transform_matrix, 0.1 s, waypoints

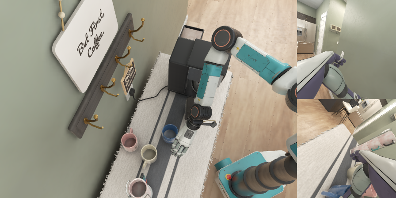R 370 -321 119, 15 -19 -97, 74 67 -2, 93, tips 11 -26 114, 21 121 108, 4 122 111, -13 123 108, -30 117 86. L 513 -1 591, 52 -67 -53, -85 -47 -23, 93, tips 15 10 122, 21 -103 119, 4 -105 123, -13 -106 119, -28 -101 98. Camera 598 -84 1292, -13 -41 -90, -91 42 -5
right matrix: -0.651 0.745 0.146 0.370 0.722 0.667 -0.186 -0.321 -0.236 -0.016 -0.972 0.119; gripper: 0.093; thumb: 0.011 -0.026 0.114; index: 0.021 0.121 0.108; middle: 0.004 0.122 0.111; ring: -0.013 0.123 0.108; little: -0.030 0.117 0.086
left matrix: 0.090 -0.851 0.518 0.513 -0.571 -0.470 -0.673 -0.001 0.816 -0.235 -0.528 0.591; gripper: 0.093; thumb: 0.015 0.010 0.122; index: 0.021 -0.103 0.119; middle: 0.004 -0.105 0.123; ring: -0.013 -0.106 0.119; little: -0.028 -0.101 0.098

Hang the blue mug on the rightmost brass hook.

right matrix: -0.670 0.731 0.130 0.369 0.714 0.683 -0.157 -0.338 -0.204 -0.012 -0.979 0.143; thumb: 0.015 -0.028 0.112; index: 0.021 0.122 0.107; little: -0.030 0.117 0.085
left matrix: 0.090 -0.850 0.518 0.512 -0.570 -0.471 -0.673 -0.001 0.816 -0.235 -0.528 0.591
